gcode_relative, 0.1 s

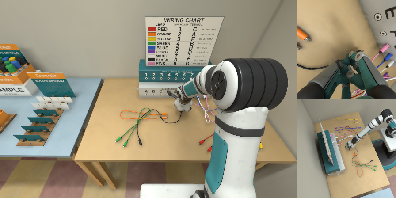R 614 -33 873, 35 -14 -93, -9 -99 12, 14, tips 0 24 106, 11 -5 146, 7 10 146, 4 -7 127, 22 9 81. Base. Head 0 45. Camera 23 187 1557, 71 0 -71, 0 -100 0

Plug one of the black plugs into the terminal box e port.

G91 G1 X1.0 Y0.7 Z1.3 A0.0 B0.0 C0.0 S17.5
